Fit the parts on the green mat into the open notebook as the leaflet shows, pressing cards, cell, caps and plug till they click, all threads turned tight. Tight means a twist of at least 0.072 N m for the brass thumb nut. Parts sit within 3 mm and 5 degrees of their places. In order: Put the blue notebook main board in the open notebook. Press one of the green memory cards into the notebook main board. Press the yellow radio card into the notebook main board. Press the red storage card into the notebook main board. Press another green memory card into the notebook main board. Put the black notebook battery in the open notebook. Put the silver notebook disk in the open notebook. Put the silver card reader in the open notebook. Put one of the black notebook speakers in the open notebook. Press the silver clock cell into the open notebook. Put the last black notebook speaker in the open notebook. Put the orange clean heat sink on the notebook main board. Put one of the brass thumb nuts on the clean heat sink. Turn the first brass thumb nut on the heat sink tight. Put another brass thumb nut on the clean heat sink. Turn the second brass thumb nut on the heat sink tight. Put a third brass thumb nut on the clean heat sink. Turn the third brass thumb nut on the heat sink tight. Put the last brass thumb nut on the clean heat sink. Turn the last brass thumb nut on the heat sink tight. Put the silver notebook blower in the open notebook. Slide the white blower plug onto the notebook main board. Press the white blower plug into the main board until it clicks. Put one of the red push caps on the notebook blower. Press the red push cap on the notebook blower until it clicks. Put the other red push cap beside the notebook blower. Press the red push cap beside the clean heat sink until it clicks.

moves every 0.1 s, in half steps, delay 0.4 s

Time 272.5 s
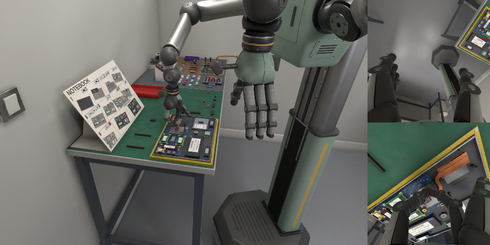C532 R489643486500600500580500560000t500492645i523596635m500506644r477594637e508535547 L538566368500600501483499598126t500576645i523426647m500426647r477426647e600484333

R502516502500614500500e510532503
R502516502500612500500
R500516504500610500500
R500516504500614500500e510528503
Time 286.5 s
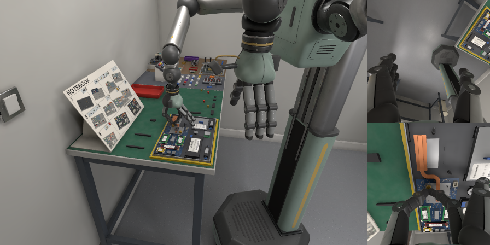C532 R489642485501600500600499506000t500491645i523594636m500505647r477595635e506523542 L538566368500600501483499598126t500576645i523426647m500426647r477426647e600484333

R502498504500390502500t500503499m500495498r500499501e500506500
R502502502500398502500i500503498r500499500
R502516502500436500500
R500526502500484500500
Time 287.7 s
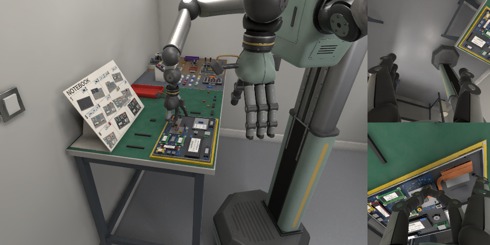C532 R489643486500600500566500575000t500491645i523596635m500504644r477591638e507530544 L538566368500600501483499598126t500576645i523426647m500426647r477426647e600484333

R504508502t500504500m500501502
R504522502498510500500t500504499i500506495m500499500r500507495
R504522502498548502500t500504498i500500499m500498500r500498502
R504522502500590500500i500497503r500494505
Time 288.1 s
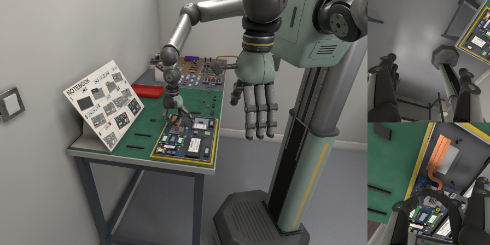C532 R489643486500600500597500526000t500490645i523596635m500504645r477592637e508533546 L538566368500600501483499598126t500576645i523426647m500426647r477426647e600484333

R502522502500608498500i500496503r500494505e508532499
R502520502500612498500i500494505r500495504e510534503
R502520504500614500500i500495504r500496503e513538505
R504516504500604500500i500496503e510532503
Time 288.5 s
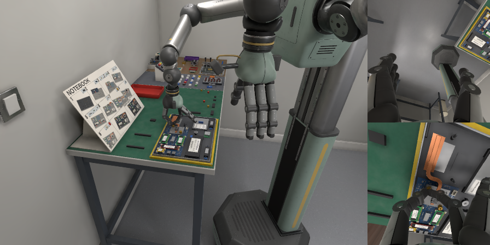C532 R489643485500600499600500501000t500490645i523600632m500504643r477600632e509537547 L538565368500600501483499598126t500576645i523426647m500426647r477426647e600484333

R504494504500566498500t500503499i500500499m500502503r500501499
R504474504t500500499i500505496m500505504r500506495e496486504
R504474502500506500500t500498500i500509493m500506502r500509493e494480503
Rr500508494
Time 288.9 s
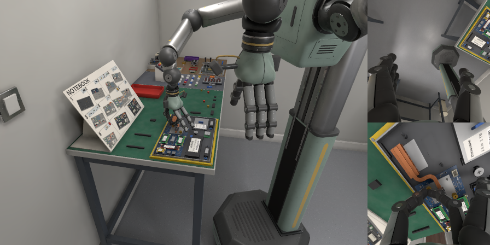C532 R489644485500600499569500428000t500490645i523595636m500503642r477594636e511542549 L538566368500600501483499598126t500576645i523426647m500426647r477426647e600484333

hold
R502496502
R500498502r500501499
hold
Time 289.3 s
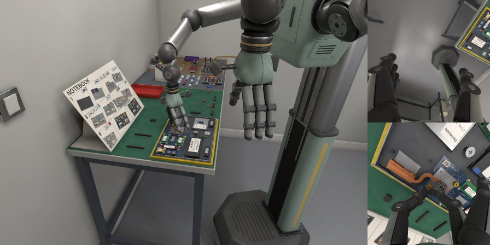C532 R489640485500600500553500415001t500489645i523600631m500508646r477600632e510539550 L537566368500600501483499598126t500576645i523426647m500426647r477426647e600484333

hold
R500500502
hold
hold
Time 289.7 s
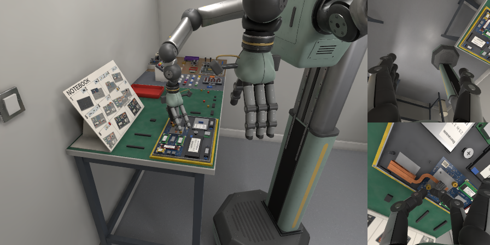C532 R489640485500600500553500415004t500488645i523602629m500510646r477601630e510539550 L538566368500600501483499598126t500576645i523426647m500426647r477426647e600484333

hold
hold
hold
hold
hold
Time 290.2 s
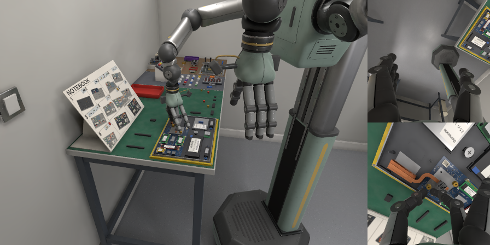C532 R489640485500600500553500415004t500488645i523602629m500510646r477601630e510539550 L538566368500600501483499598126t500576645i523426647m500426647r477426647e600484333

hold
R504498502
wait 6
R502474504e496480502
R505452510t500498500m500502500e493456511
R516458543500494500500t500495500m500505500e502458540
R530482579500488500500t500492500m500508500e519478572
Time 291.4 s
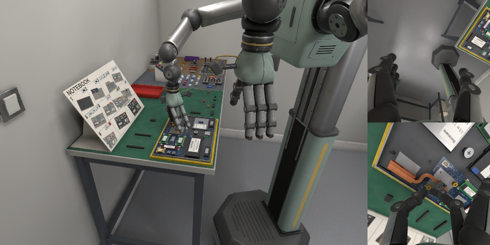C532 R489640485500600500553500415004t500488645i523602629m500510646r477601630e510539550 L538566368500600501483499598126t500576645i523426647m500426647r477426647e600484333

R536494599500486500500e533488591
R537498605500486500500e541490592
R536500603500486500500e547488590
R536500603500486498500e553488585
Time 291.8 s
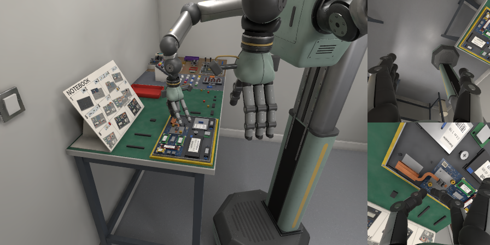C532 R491633491500600500556500417009t500486645i523602629m500513646r477601630e511532559 L538566368500600501483499598126t500576645i523426647m500426647r477426647e600484333

R536500599500486500500e558486583
R536498601500486500500
R536498601500486500500
R536500601500486500500
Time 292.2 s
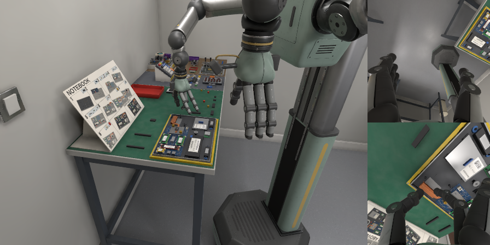C532 R499632514500600499564500424020t500480645i523602629m500518646r477601630e522529580 L538566369500600501483499598126t500576645i523426647m500426647r477426647e600484333

R538500603502486500500
R536498601502488500500
R538500601500486500500
R538500599500486500500
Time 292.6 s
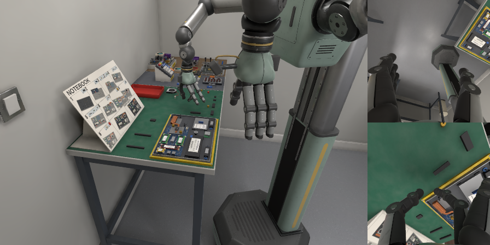C532 R507632536500600499572499431020t500480645i523602629m500518646r477601630e538526597 L538566368500600501483499598126t500576645i523426647m500426647r477426647e600484333

R538498601500486500500
R536498599500486500500
R536498599500486500500
R536498599500486500500
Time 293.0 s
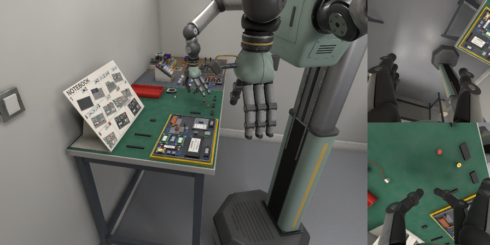C532 R514632558500600499579499439020t500480645i523602629m500518646r477601630e558523609 L538566368500600501483499598126t500576645i523426647m500426647r477426647e600484333

R538500599500486500500
R536502597502486500500e563492508
R530510581502488500500e543498504 Le498504500
R524522560500492500500e520498500
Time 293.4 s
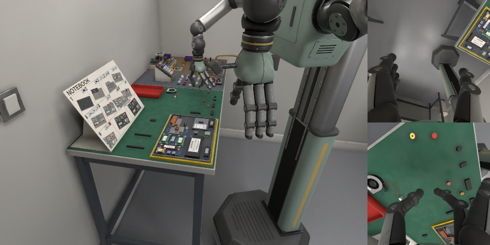C532 R522632580500600499585499448020t500480645i523602629m500518646r477601630e576519615 L538566369500600501483499598126t500576645i523426647m500426647r477426647e600484333

R513536535e496500498
R508546515502498500500
R502546504
R502542500
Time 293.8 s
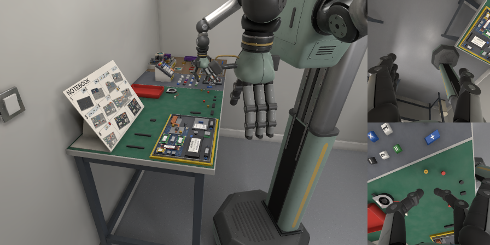C532 R529634600500600499590499456020t500480645i523602629m500518646r477601630e586518616 L538565369500600501483499598126t500576645i523426647m500426647r477426647e600484333

R502524500
R502506498
hold
hold
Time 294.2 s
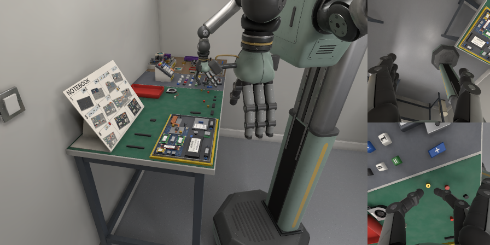C532 R530644604501600500590499457021t500480645i523602629m500518646r477601630e580519615 L537566369500600501483499598126t500576645i523426647m500426647r477426647e600484333

hold
hold
R500498498
R500498496
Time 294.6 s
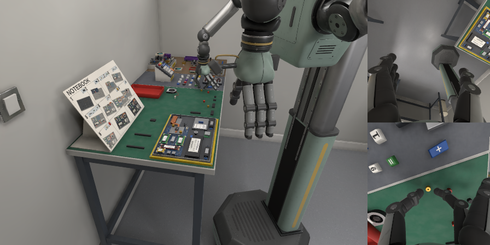C532 R530646603501600500590499457021t500480645i523602629m500518646r477601630e580520615 L538566369500600501483499598126t500576645i523426647m500426647r477426647e600484333

hold
hold
hold
hold
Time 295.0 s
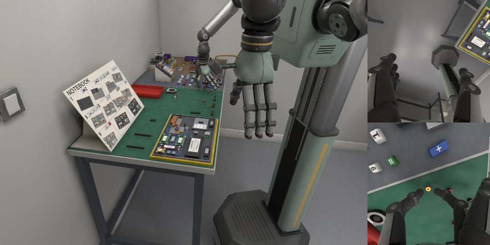C532 R529646603501600500590499457021t500480645i523602629m500518646r477601630e580520615 L538566369500600501483499598126t500576645i523426647m500426647r477426647e600484333

R502498500
hold
hold
hold
R504496500498500502500
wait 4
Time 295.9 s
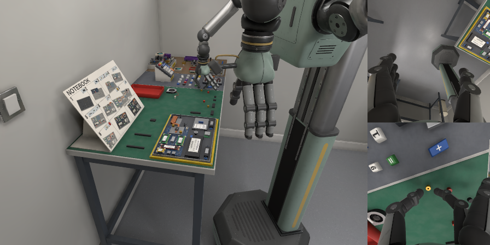C532 R530646603500600499590500457021t500480645i523602629m500518646r477601630e580520615 L538566369500600501483499598126t500576645i523426647m500426647r477426647e600484333

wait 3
R502498500
hold
hold
R504498500
hold
R502498500
hold
hold
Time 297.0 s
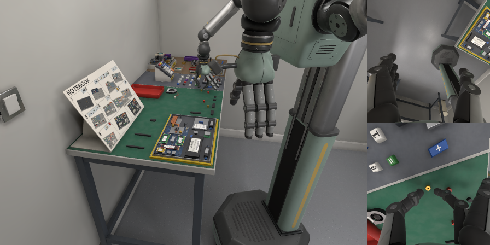C532 R530646603500600499590500457021t500480645i523602629m500518646r477601630e581519615 L538566369500600501483499598126t500576645i523426647m500426647r477426647e600484333

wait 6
R502510500502500500500
R502522498
R502522498
R500514498
R502506500
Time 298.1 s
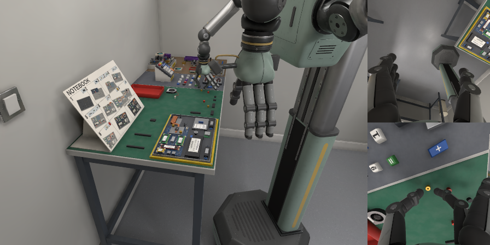C532 R530646603500600499590500457021t500480645i523602629m500518646r477601630e580520615 L538566369500600501483499598126t500576645i523426647m500426647r477426647e600484333

hold
Rt500502500m500499500
Rt500505500m500495500
hold
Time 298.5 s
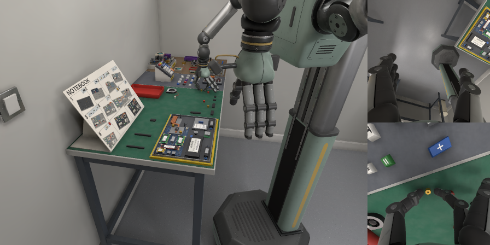C532 R530651603500600500590500457020t500480645i523602629m500518646r477601630e577521615 L537566369500600501483499598126t500576645i523426647m500426647r477426647e600484333

Rt500505500m500495500
Rt500505500m500495500
Rt500505500m500495500
Rt500506500m500495500
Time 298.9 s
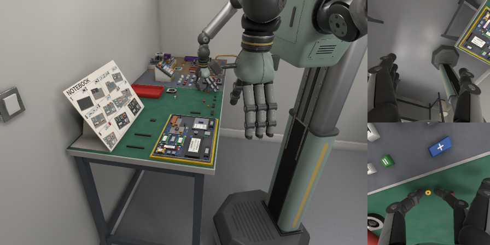C532 R530651603500600500590500457017t500482645i523602629m500516647r477601630e577521615 L538566369500600501483499598126t500576645i523426647m500426647r477426647e600484333

Rt500502499m500498499r500501499
Rt500505498i500498501m500493497r500499500
Rt500506497i500495504m500492496r500496503
Rt500507497i500494505m500491496r500494505
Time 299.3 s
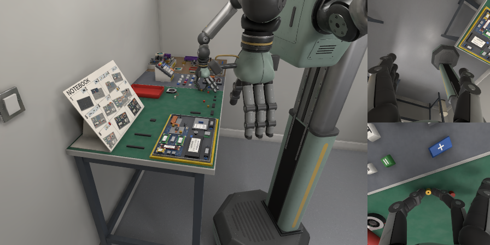C532 R529650603500600500590500457009t500485646i523602629m500512647r477601630e577521615 L538566369500600501483499598126t500576645i523426647m500426647r477426647e600484333

Ri500494505r500496504
Ri500494505r500498502
Ri500494505r500498501
Ri500493504r500497502
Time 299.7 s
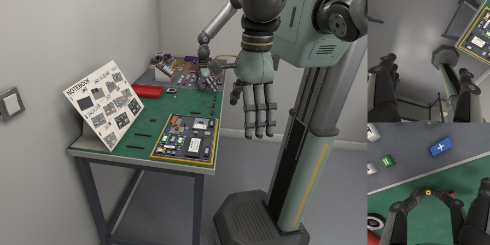C532 R530650603500600500590500457007t500486645i523599632m500511646r477596635e577521615 L538566369500600501483499598126t500576645i523426647m500426647r477426647e600484333

R502498500i500496502r500497502
R502488500r500496503
R502474500i500495503
R502456498i500493504r500498501
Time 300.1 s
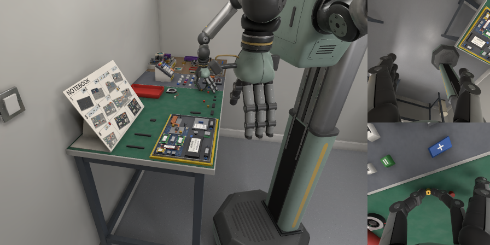C532 R530651603500600500590500457007t500486645i523593637m500511646r477592638e577521615 L538566369500600501483499598126t500576645i523426647m500426647r477426647e600484333

R499442492r500502499
R492446465
R485462433500496500500r500500499
R479480414500494498500r500499500
